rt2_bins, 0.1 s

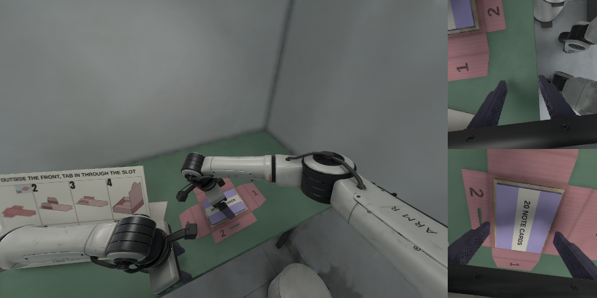R 475 1 42, 15 -30 -94, 89 45 0, 120. L 272 119 44, 7 -14 -99, -89 -45 0, 60. Base. Head 0 40. Camera 155 0 583, 77 0 -64, 0 -100 0

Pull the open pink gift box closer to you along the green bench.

0 128 128 129 128 128 128 16 128 128 128 128 128 128 136 128 128 128 128 128
